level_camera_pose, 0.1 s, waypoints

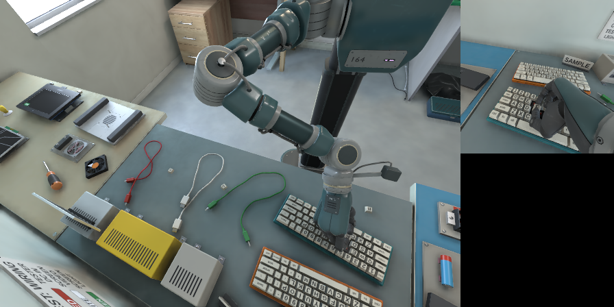R 223 585 141, 39 88 -28, -59 0 -81, 3, tips 18 32 107, 18 57 108, 7 44 71, -10 40 63, -21 40 57. Base. Camera 629, -10 80 59, 99 12 0
R556646285539588472441500419003t500500500i500500500m500500500r500500500l500500500 B500500500

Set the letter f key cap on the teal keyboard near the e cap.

R557648284539588473444500417000t500501499i500498499 B500499500
